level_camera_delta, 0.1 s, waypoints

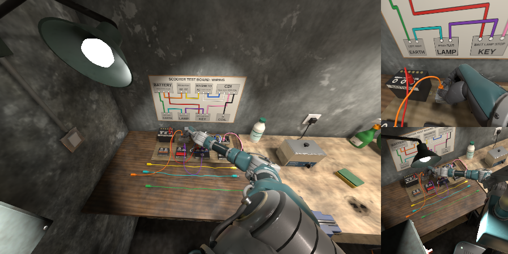R -53 634 631, -64 73 24, 20 -14 97, 0, tips 19 37 124, 16 57 126, 7 45 63, -10 43 56, -22 42 51. Base. Camera 717, 0 66 75, 100 0 0

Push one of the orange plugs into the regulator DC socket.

R497505502504500498500t501531484i507468483m500500500r500500500l501499500 B500500500
